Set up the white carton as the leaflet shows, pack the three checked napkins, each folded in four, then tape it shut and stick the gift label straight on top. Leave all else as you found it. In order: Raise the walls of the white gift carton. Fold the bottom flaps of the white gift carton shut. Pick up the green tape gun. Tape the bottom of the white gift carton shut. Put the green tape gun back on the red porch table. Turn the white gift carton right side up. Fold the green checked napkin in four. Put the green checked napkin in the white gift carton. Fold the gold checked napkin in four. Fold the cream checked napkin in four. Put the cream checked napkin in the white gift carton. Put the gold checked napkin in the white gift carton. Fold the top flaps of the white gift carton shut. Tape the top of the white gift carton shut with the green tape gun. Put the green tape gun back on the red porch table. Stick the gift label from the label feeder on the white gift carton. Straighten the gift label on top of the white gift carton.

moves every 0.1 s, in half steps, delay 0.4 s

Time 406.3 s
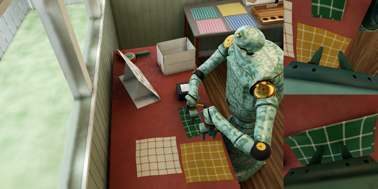C544 R553834529500600500512500401050e572793597 L568809472500600500600500509050e611755414

hold
R500504500500500500503
R500504500500500500496
hold
hold
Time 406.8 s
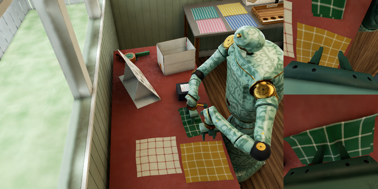C544 R553834529500600500512500401042e572793597 L568809472500600500600500509050e611755414

hold
R502504501500500500494
hold
R501504502501500498495
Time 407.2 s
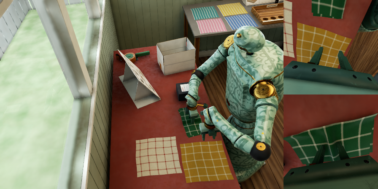C544 R553834529500600500512500401038e572793597 L568809472500600500600500509050e611755414

hold
R502506501500500500495
hold
R502504501500500500495
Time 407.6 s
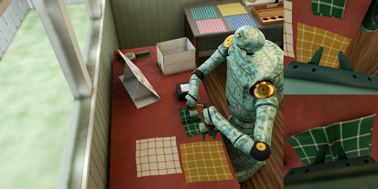C544 R553834529500600500512500401028e572793597 L568809472500600500600500509050e611755414

hold
R501504502501500498494
hold
R500504500500500500496
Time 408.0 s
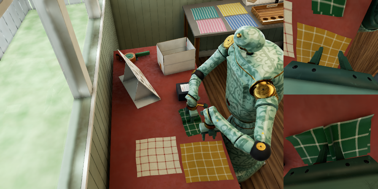C544 R553834529500600500512500401019e572793597 L568809472500600500600500509050e611755414

hold
R501506502502500501495
R501504502502500501495
R501504502500500500495
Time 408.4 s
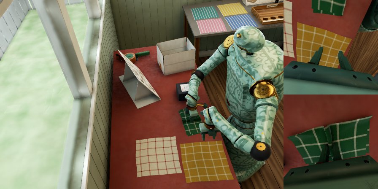C544 R553834529500600500512500401011e572793597 L568809472500600500600500509050e611755414

hold
hold
R499506502
hold
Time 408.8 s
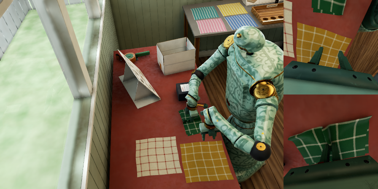C544 R553834529500600500512500401009e572793597 L568809472500600500600500509050e611755414

hold
R501504502
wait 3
R499486502
R499470502
R501464502502500499500
R501462502
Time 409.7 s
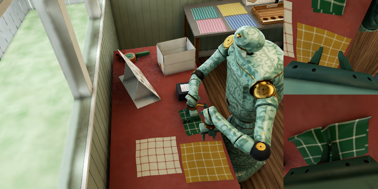C544 R553834529500600500512500401008e572793597 L568809472500600500600500509050e611755414

R500460500
R500460500
R501460502
R501460502
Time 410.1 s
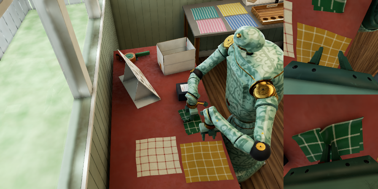C544 R553828529500600500512500401007e569790598 L567809472500600500600500509050e611755414

R499456502
R499452504500504500500e469448506
R501452504500506500500
R501452504501506498500
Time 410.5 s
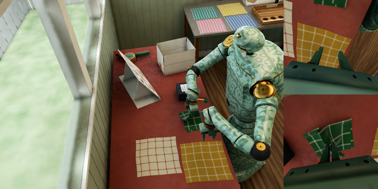C544 R553820529500600501512501401007e564783598 L567809472500600500600500509050e611755414

R500452506501506498500
R500452506500506500500
R501452504500506500500
R501454504
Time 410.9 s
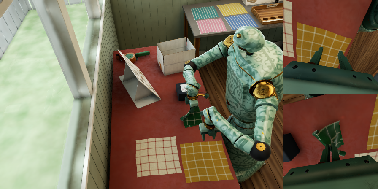C544 R553810530500600500510500401007e558773600 L567809472500600500600499509050e611755414

R499472502500502500500
hold
hold
hold
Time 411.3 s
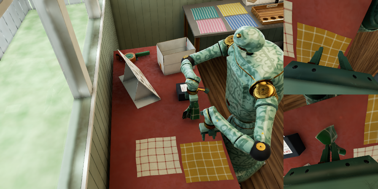C544 R553799531500600501505501400007e554763601 L567809472500600500600500509050e611755414

hold
hold
hold
hold
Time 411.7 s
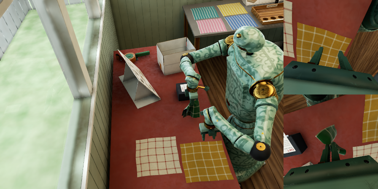C544 R552796531500600501504501400007e553759601 L567809472501600500600499509050e611755414

hold
hold
hold
hold
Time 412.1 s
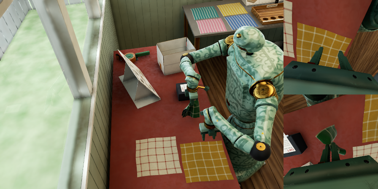C544 R552796531500600501505501400007e553759601 L568809472500600500600500509050e611755414

hold
hold
R500476523500506500500
R498452545500512500500
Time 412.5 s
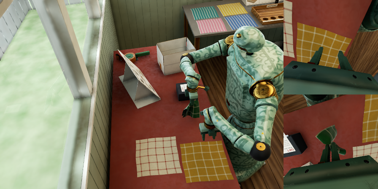C544 R552796531500600501505501400007e553759601 L567809472500600500600500509050e611755414

R498444551501514498500 L501498502
R498446549501514498500e495454546
R498444551500514500500
R498446551500514500500
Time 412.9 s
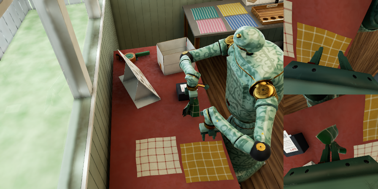C544 R552792535500600500501500400007e552757603 L567809472500600500600499509050e611755414

R498446551501514498500
R498444549501514498500
R498444549500514500500
R497448553500514500500
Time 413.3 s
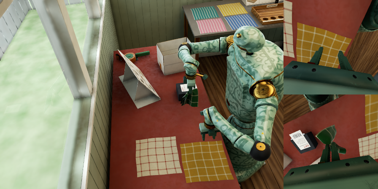C544 R551781546500600500491500400007e551747614 L568809472501600500600499509050e611755414

R493458560501518498500
R491468570501522498500e528464568
R489472576500522500500e534466570
R489474574500522500500e535478566
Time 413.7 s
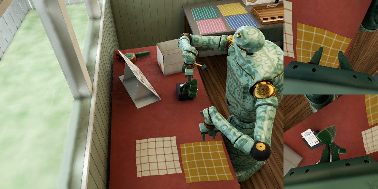C544 R551769557500600500480500402007e553735625 L568809472501600500600499509050e611755414

R488474571501522498500
R488474573502522499500
R487476575502524501500
R489476574500522500500e547478553 Le500500500
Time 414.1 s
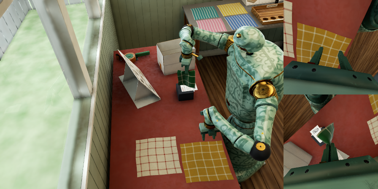C544 R548762573500600499464499407002e559727640 L568809472500600500600500509050e611755414

R489474574500522500500
R488474573500522500500e548478543
R488476573500522500500e547480538
R487476575500524500500
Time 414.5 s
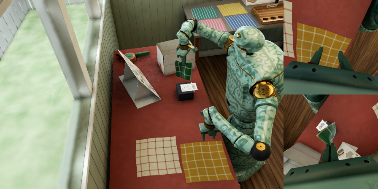C544 R545757589500600500449500414002e568724653 L568809472500600500600499509050e611755414

R487484575502522501500
R483494574502522501500
R481498574502522501500e535500524
R481500576502522501500e533500522
